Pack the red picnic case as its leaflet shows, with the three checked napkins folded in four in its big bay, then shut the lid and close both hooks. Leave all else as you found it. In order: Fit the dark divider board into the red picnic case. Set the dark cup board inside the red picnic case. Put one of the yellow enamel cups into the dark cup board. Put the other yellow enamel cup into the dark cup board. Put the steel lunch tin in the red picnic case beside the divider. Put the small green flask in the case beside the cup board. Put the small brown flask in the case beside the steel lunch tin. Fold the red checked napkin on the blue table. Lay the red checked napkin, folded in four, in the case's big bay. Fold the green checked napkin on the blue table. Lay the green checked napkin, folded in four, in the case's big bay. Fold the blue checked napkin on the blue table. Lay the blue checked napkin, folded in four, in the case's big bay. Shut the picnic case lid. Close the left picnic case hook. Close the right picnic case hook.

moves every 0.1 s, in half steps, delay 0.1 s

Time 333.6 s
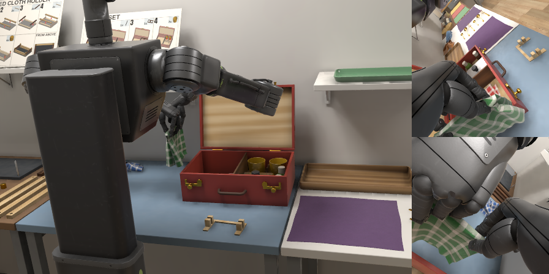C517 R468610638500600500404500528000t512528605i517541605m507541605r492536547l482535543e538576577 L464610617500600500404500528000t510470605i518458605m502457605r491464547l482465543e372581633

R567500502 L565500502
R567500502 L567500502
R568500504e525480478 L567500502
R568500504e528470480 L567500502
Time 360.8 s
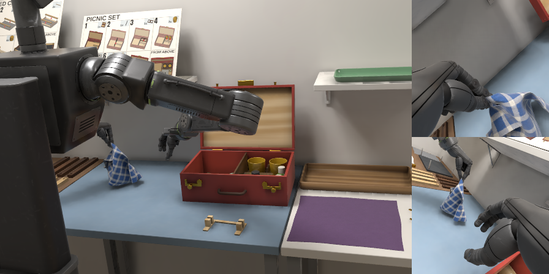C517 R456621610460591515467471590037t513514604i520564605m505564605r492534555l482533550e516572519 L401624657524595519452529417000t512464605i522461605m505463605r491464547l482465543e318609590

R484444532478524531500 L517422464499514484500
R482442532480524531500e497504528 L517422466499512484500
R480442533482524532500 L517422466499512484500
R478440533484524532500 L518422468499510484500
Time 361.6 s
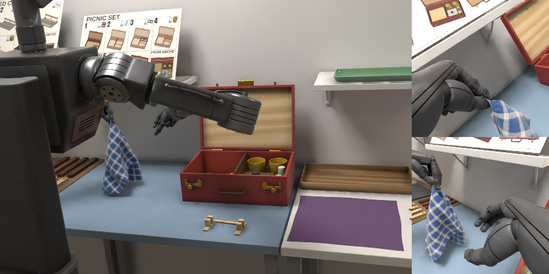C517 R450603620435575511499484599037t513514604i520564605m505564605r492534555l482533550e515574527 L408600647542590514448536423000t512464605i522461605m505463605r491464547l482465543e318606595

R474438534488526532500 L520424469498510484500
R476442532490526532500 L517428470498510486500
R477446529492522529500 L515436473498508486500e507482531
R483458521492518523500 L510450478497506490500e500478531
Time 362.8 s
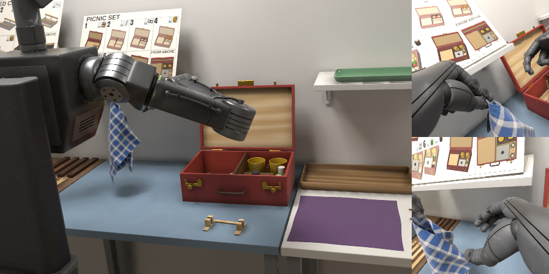C517 R444588629421557520522497598037t513514604i520564605m505564605r492534555l482533550e512579534 L413582640553585509447541426000t512464605i522461604m505463605r491464547l482465543e319600602

hold
hold
hold
hold
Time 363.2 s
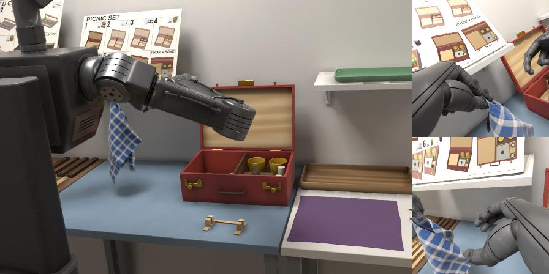C517 R444588629421557520522497598037t513514604i520564605m505564605r492534555l482533550e512579534 L413582640553585509447541426000t512464605i522461604m505463605r491464547l482465543e319600602

hold
hold
hold
hold
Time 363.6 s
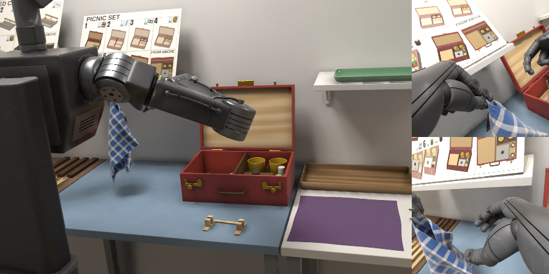C517 R444588629421557520522497598037t513514604i520564605m505564605r492534555l482533550e512579534 L413582640553585509447541426000t512464605i522461604m505463605r491464547l482465543e319600602

hold
hold
hold
hold
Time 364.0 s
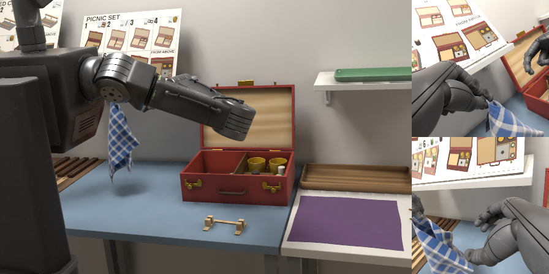C517 R444588629421557520522497598037t513514604i520564605m505564605r492534555l482533550e512579534 L413582640553585509447541426000t512464605i522461604m505463605r491464547l482465543e319600602

hold
hold
hold
hold
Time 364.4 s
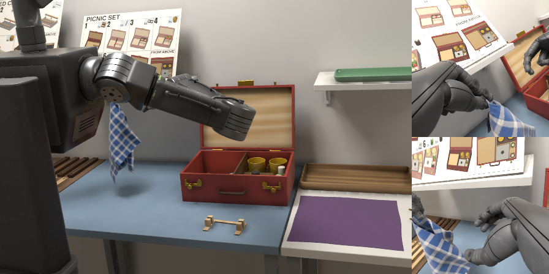C517 R444588629421557520522497598037t513514604i520564605m505564605r492534555l482533550e512579534 L413582640553585509447541426000t512464605i522461604m505463605r491464547l482465543e319600602

hold
hold
hold
hold
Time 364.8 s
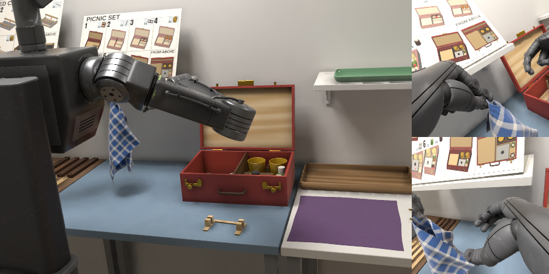C517 R444588629421557520522497598037t513514604i520564605m505564605r492534555l482533550e512579534 L413582640553585509447541426000t512464605i522461604m505463605r491464547l482465543e319600602

hold
hold
hold
hold
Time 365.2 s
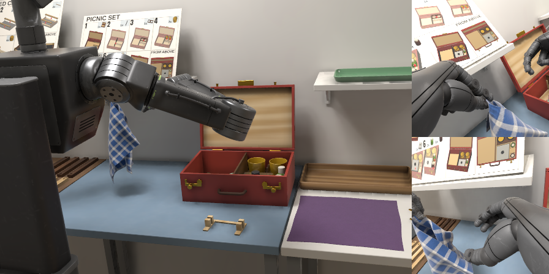C517 R444588629421557520522497598037t513514604i520564605m505564605r492534555l482533550e512579534 L413582640553585509447541426000t512464605i522461604m505463605r491464547l482465543e319600602

hold
hold
hold
hold
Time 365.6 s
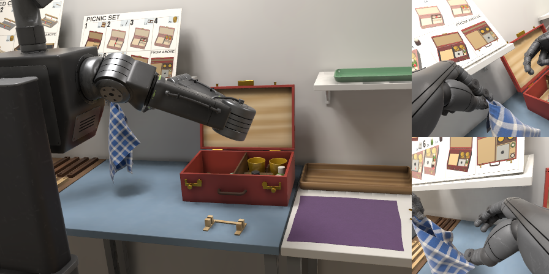C517 R444588629421557520522497598037t513514604i520564605m505564605r492534555l482533550e512579534 L413582640553585509447541426000t512464605i522461604m505463605r491464547l482465543e319600602

hold
hold
hold
hold
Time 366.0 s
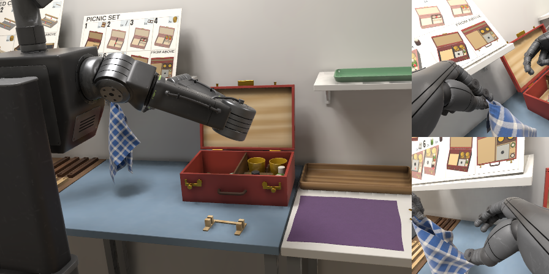C517 R444588629421557520522497598037t513514604i520564605m505564605r492534555l482533550e512579534 L413582640553585509447541426000t512464605i522461604m505463605r491464547l482465543e319600602

hold
hold
hold
hold
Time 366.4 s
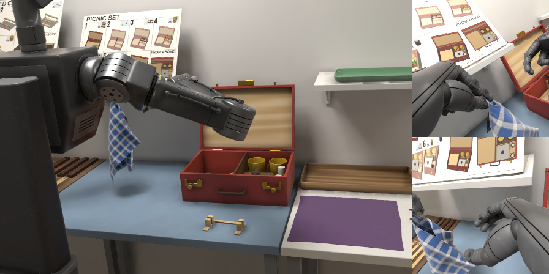C517 R444588629421557520522497598037t513514604i520564605m505564605r492534555l482533550e512579534 L413582640553585509447541426000t512464605i522461604m505463605r491464547l482465543e319600602

hold
hold
hold
hold
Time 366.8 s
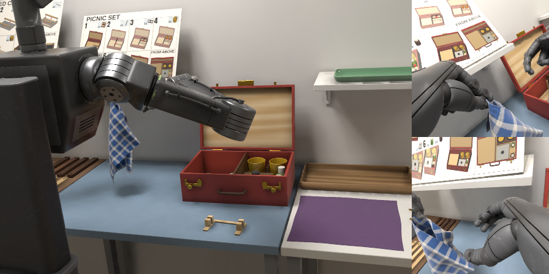C517 R444588629421557520522497598037t513514604i520564605m505564605r492534555l482533550e512579534 L413582640553585509447541426000t512464605i522461604m505463605r491464547l482465543e319600602

hold
hold
hold
hold
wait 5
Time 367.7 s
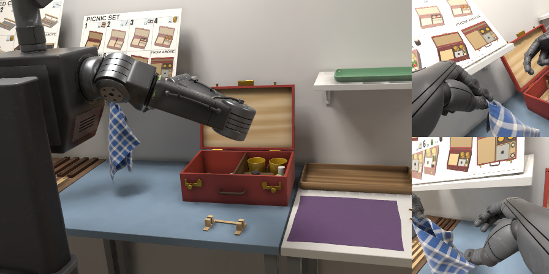C517 R444588629421557520522497598037t513514604i520564605m505564605r492534555l482533550e512579534 L413582640553585509447541426000t512464605i522461604m505463605r491464547l482465543e319600602

hold
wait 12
R497508497
R497518497
R496540493
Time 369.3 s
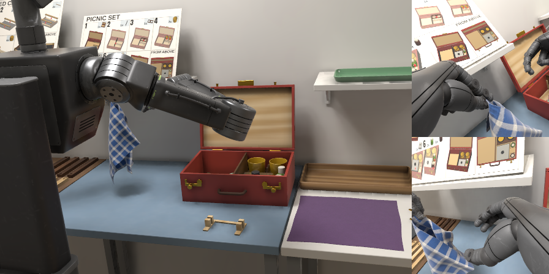C517 R444589629421557520522497598037t513514604i520564605m505564605r492534555l482533550e512580533 L413582640553585509447541426000t512464605i522461604m505463605r491464547l482465543e319600602

R495560491
R494584487
R492600486
R491608484
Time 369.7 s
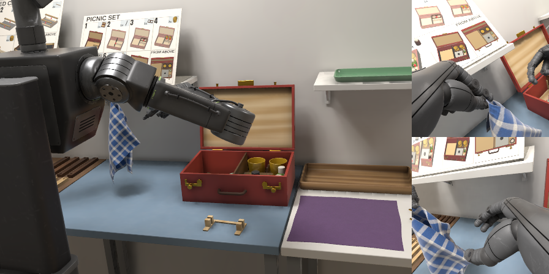C517 R444598628420557520522497598037t513514604i520564605m505564605r492534555l482533550e511583531 L413582640553585509447541426000t512464605i522461604m505463605r491464547l482465543e319600602

R489612484
R487612485
R485614485498500501500e479534491
R484614486e477534498
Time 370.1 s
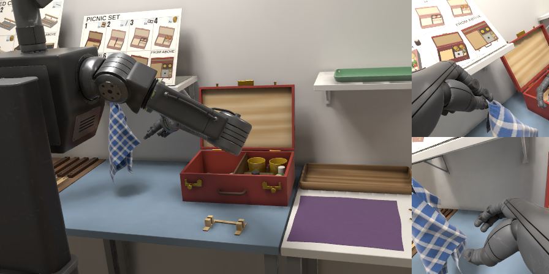C517 R442615626420557520522497598037t513514604i520564605m505564605r492534555l482533550e507589528 L413582640552585509447541426000t512464605i522461604m505463605r491464547l482465543e319600602

R480612489497502503500e474534503
R481604491497502503500e473532508
R481592493e476528511
R486570494496500501500e482522511
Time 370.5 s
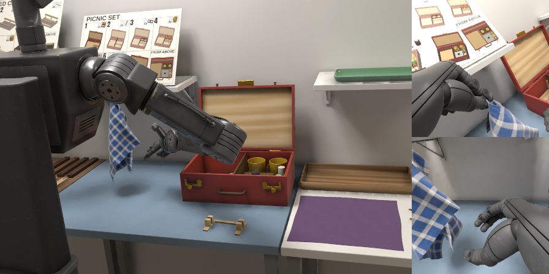C517 R440632624419556519522499597037t513514604i520564605m505564605r492534555l482533550e503594529 L413582640553585509447541426000t512464605i522461604m505463605r491464547l482465543e319600602

R488550495e486516510
R493528496
L499498498
hold
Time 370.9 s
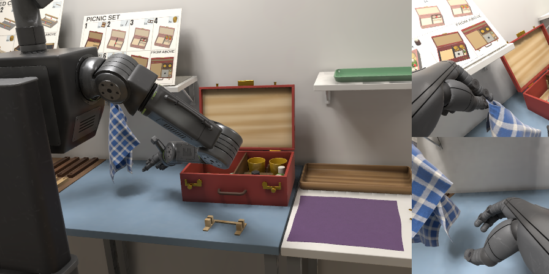C517 R438640624419556518522500598037t513514604i520564605m505564605r492534555l482533550e502596530 L413582640553585509447541426000t512464605i522461604m505463605r491464547l482465543e319600603

hold
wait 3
R494498500500502500500t500502500i500498500m500498500
R489500499501506502500t500507499i500497500r500500499
R479500500503514503500t500503500i500498500r499500500
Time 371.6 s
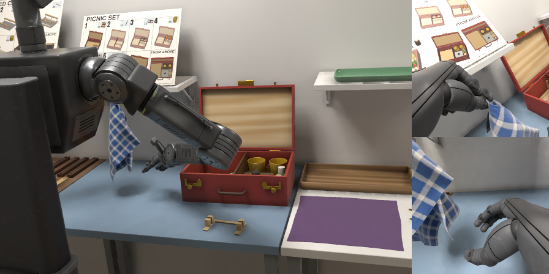C517 R438641624419556519523500597035t513515604i520563605m505563605r492534555l482533550e501597529 L413582640553585509447541426000t512464605i522461604m505463605r491464547l482465543e319600603

R469502500504524505500t500503500i500498500m500499500r499500500
R459502501504532505500t501510498i499494499m500495499r500500499l500500499
R455506504502538506500t500501500i500499500m500499500r501500500l500499500
R455508509502538506500t500508498i500495499m500496499r501500499l500500499
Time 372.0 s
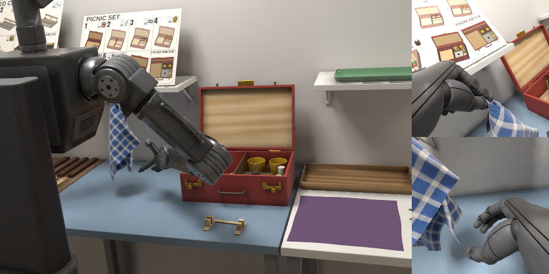C517 R433641625420553528533500594023t513523603i520558605m505559604r491534555l482533549e487609521 L413582640552585509447541426000t512464605i522461604m505463605r491464547l482465543e319600603

R454510513502534506500t499495501i500502500m500501501r500500501l500500501
R459510516501528504500
R465508514501520504500t500494501
R474504511
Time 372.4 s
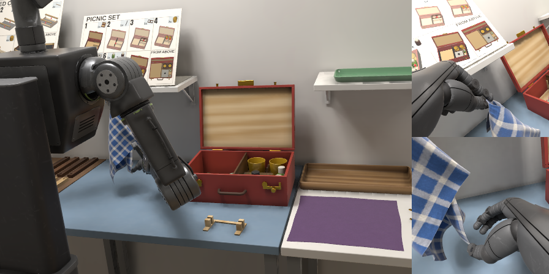C517 R426642627425551542549500587026t512520604i520559605m505560605r492534555l482533550e468618516 L413582640553585509447541426000t512464605i522461604m505463605r491464547l482465543e319600603

R481502507502508501500
R489500505
hold
hold
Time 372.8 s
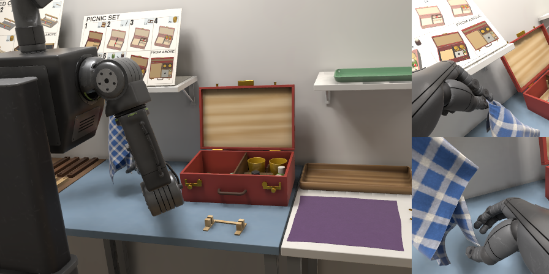C517 R423643629426550546553500585028t513519604i520560605m505560605r492534556l482533550e462620516 L413582640553585509447541426000t512464605i522461604m505463605r491464547l482465543e319600603

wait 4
R501500498
hold
hold
hold
Rt500502500i500499500m500497500
Rt500505500i500497500m500495500
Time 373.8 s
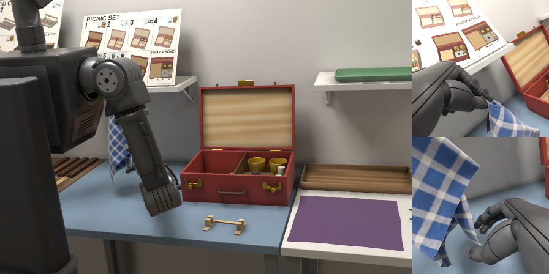C517 R423643629427550546553500585028t513519604i520560605m505559605r492534556l482533550e462620516 L413582640553585509447541426000t512464605i522461604m505463605r491464547l482465543e319600603

Rm500495500
Rt500504500i500497500m500495500
Rt500503500i500497500m500495500
Rt500503501i500497501m500495500
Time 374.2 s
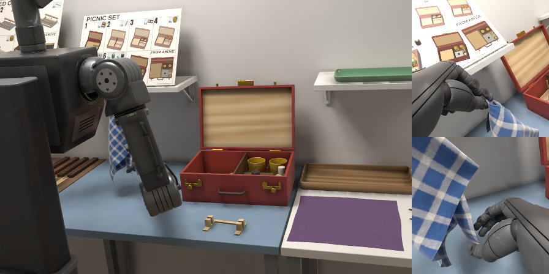C517 R423643629427550546553500585017t513524604i520556605m505553605r492534556l482533550e462620516 L413582640553585509447541426000t512464605i522461604m505463605r491464547l482465543e319600603

Rt500503501i500497501m500495500
Rt500504500i500496500m500495500
Rt500506500i500494500m500494500
Rt500506500i500494500m500494500
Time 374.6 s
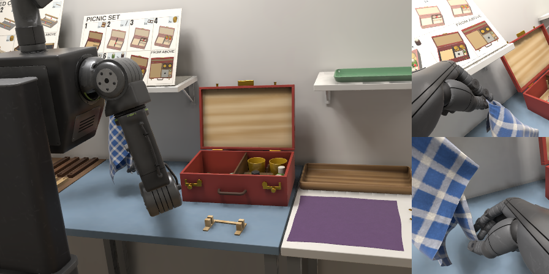C517 R423643629427550546553500585007t513529605i520551606m505546606r492534556l482533550e462620516 L413582640553585509447541426000t512464605i522461604m505463605r491464547l482465543e319600603

Rt500506500i500494500
Rt500506500i500493500
Rt500507499i500493499m500495499
Rt500508499i500493498
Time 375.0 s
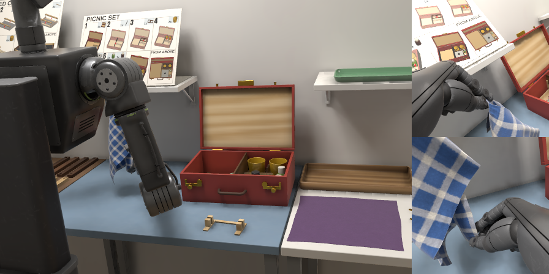C517 R423643629427550546553500585000t513533606i520545606m506543606r492534556l482533550e462620516 L413582640553585509447541426000t512464605i522461604m505463605r491464547l482465543e319600603

Rt500509498m499496498
Rt501517494i498492497m499492495r500500498l501500498
Rt502526490i496488495m498487493
Rt502527489i495487495m498487493r500500497
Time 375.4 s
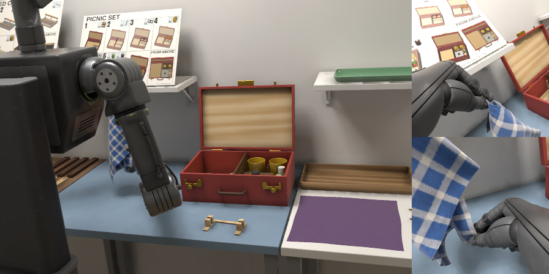C517 R423643629427550546553500585000t514535606i522542605m506542606r492534554l482533549e462620516 L413582640553585509447541426000t512464605i522461604m505463605r491464547l482465543e319600603

Rl501500498
Rm498488494r500500498
Rt501525489i495486494r500500498l500500498
Rr500500498l500500498
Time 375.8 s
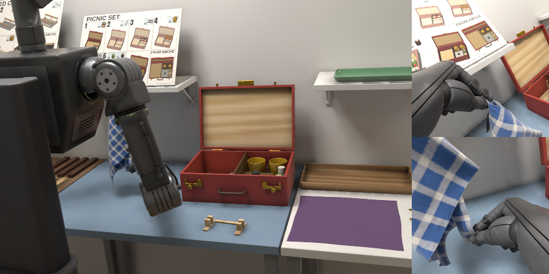C517 R423643629427550546553500585000t516536606i520545606m505537605r492534552l483533547e462620516 L413582640553585509447541426000t512464605i522461604m505463605r491464547l482465543e319600603

Rr500500498
Ri498483493r500500498l500500498
Rr500500498
Rr500501498l500501498
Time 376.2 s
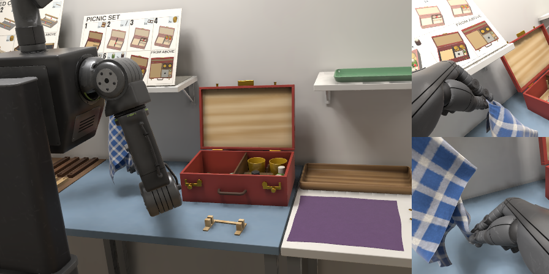C517 R423643629427550546553500585000t517537605i522545606m505534604r492533549l482533545e462620516 L413582640553585509447541426000t512464605i522461604m505463605r491464547l482465543e319600603

Ri494484494
hold
Rr500501499l500501499
Ri494489495
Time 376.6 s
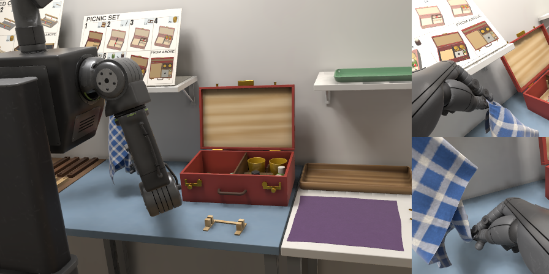C517 R423643629427550546553500585000t513543603i522540605m504531601r492534548l482534543e462620516 L413582640553585509447541426000t512464605i522461604m505463605r491464547l482465543e319600603

hold
Rr499501499
hold
hold
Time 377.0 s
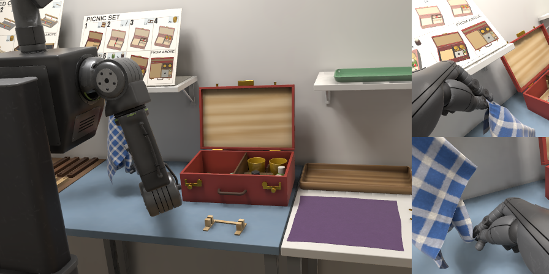C517 R423643629427550546553500585000t511544603i519541605m504530601r491536547l482535543e462620516 L413582640553585509447541426000t512464605i522461604m505463605r491464547l482465543e319600603

Rr500501500
hold
hold
hold
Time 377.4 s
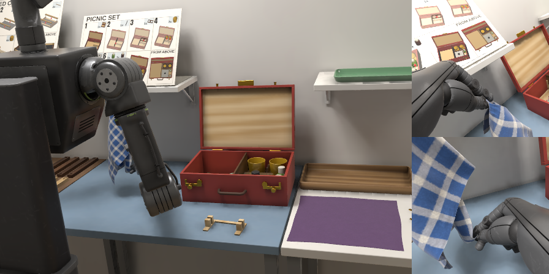C517 R423643629427550546553500585000t510544603i519541605m504530601r491536547l482535543e462620516 L413582640553585509447541426000t512464605i522461604m505463605r491464547l482465543e319600603

hold
R505492496499498496500 L498500499
R511484495500496494500 L492502500500502500500
R523468493502494485500 L485504504500504500500
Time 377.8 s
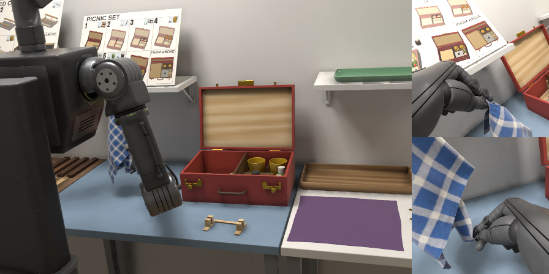C517 R424642629427551545552499585000t510544603i519541605m504530601r491536547l482535543e463619516 L413582640553585509447541426000t512464605i522461604m505463605r491464547l482465543e319600602

R533454493506492477500 L475508507
R543438492508488469500 L465510510500506500500
R550426492509486464500 L460514511500508500500
R550418492509486460500 L458518512500508500500
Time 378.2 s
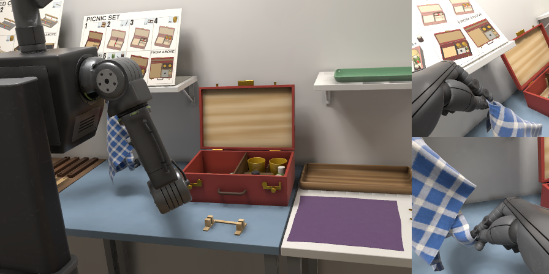C517 R430635628432560543547490588000t510544603i519541605m504530601r491536547l482535543e471617516 L408584642553585507444541427000t512464605i522461604m505463605r491464547l482465543e313599601

R546412495509486460500 L460522511500508500500
R539406497511488457500e568468527 L461528509500508500500
R532402501513490457500e562468534 L462530507500510500500
R523400506513492459500e549472542 L464534506498510501500
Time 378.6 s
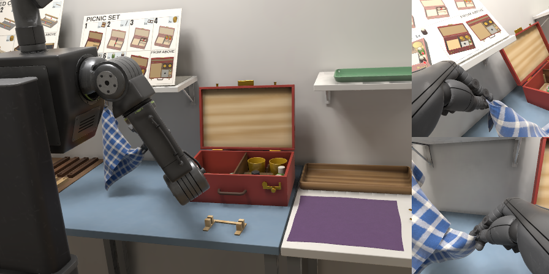C517 R437621628444571543537476590000t510544603i519541605m504530601r491536547l482535543e482612520 L402588644553585505441541430000t512464605i522461604m505463605r491464547l482465543e306597597

R515398508515492458500 L466536505499508502500
R507398510516492460500 L470538504499508502500
R503396512516494460500 L471540502499508502500
R499398513516494462500 L471542502498508501500
